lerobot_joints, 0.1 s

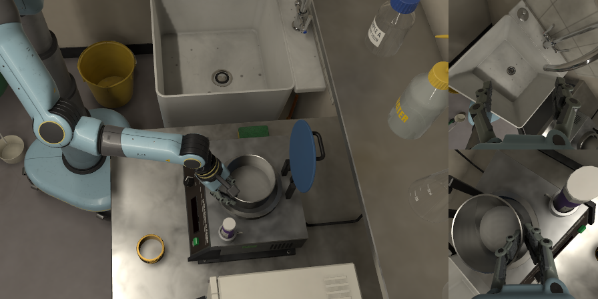R joints 18 33 68 25 -61 -138, 540 -556 140, 43 -19 -88, -74 -63 -22, 3. L joints 30 0 90 0 -95 -136, 601 241 276, 41 0 -91, 64 -71 29, 104. Torso joints 736. Camera 390 -1029 1378, 11 44 -89, 99 -11 6
{"right_j1.pos": 17.5, "right_j2.pos": 33.5, "right_j3.pos": 67.8, "right_j4.pos": 25.3, "right_j5.pos": -61.3, "right_j6.pos": -137.9, "right_grip.pos": 3, "left_j1.pos": 29.7, "left_j2.pos": 0.0, "left_j3.pos": 89.8, "left_j4.pos": 0.0, "left_j5.pos": -95.4, "left_j6.pos": -135.6, "left_grip.pos": 100, "t1.pos": 735.9}

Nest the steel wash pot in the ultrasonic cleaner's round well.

{"right_j1.pos": 17.4, "right_j2.pos": 33.5, "right_j3.pos": 68.1, "right_j4.pos": 25.0, "right_j5.pos": -61.5, "right_j6.pos": -137.1, "right_grip.pos": 19, "left_j1.pos": 29.7, "left_j2.pos": 0.0, "left_j3.pos": 89.9, "left_j4.pos": 0.0, "left_j5.pos": -95.4, "left_j6.pos": -135.6, "left_grip.pos": 100, "t1.pos": 735.9}
